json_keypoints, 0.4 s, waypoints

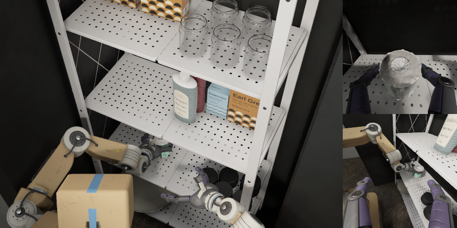R 415 -100 356, 32 84 -45, 93 -35 1, 126, tips 0 -73 146, 0 73 147. L 691 143 108, 90 8 -42, 8 -100 -1, 80, tips 0 50 146, 0 -47 147. Camera -234 -442 1589, 55 32 -77, 47 -88 -2
{"right": {"points": [376.2, -200.5, 409.1, 346.2, -74.3, 355.1, 482.8, -126.1, 355.9], "thumb": [0.0, -73.4, 146.2], "index": [0.0, 72.5, 146.8]}, "left": {"points": [582.7, 134.0, 158.5, 695.1, 93.5, 107.4, 686.9, 193.1, 107.9], "thumb": [0.0, 49.8, 146.0], "index": [0.0, -46.8, 146.5]}}

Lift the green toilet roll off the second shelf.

{"right": {"points": [366.8, -226.5, 472.7, 360.3, -94.4, 428.6, 484.2, -163.5, 431.8], "thumb": [0.0, -68.6, 147.2], "index": [0.0, 65.7, 148.9]}, "left": {"points": [526.0, 84.6, 181.4, 628.1, 30.6, 127.5, 637.4, 115.8, 127.9], "thumb": [0.0, 37.8, 146.3], "index": [0.0, -28.2, 145.7]}}
